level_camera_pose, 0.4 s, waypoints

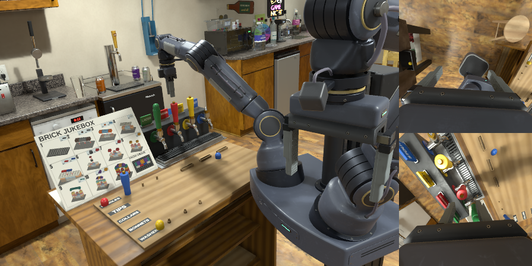R -162 369 1412, 0 100 0, 31 0 -95, 48. L 167 246 396, 0 100 0, -73 0 69, 110. Base. Camera 674, -3 38 93, 100 8 0
R460592603500600500531500405048 L542561349500600500427500569110 B500500500

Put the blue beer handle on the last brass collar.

R449588582500600500564500423048
